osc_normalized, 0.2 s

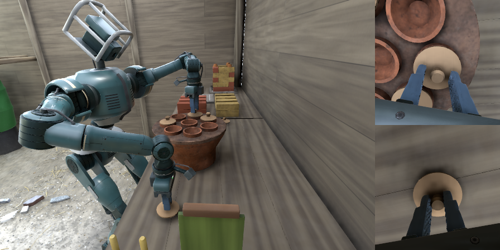R 504 -265 42, 0 0 -100, 33 -94 0, 19. L 416 179 220, 0 0 -100, -1 100 0, 35. Base. Camera 800 -687 527, -41 83 -38, 90 43 -5

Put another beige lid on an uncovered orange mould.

[-0.022, 0.055, 0.182, 0.000, 0.000, 0.000, 0.99, -0.015, 0.012, 0.101, 0.000, 0.003, -0.012, 0.36, 0.000, 0.000, 0.000]
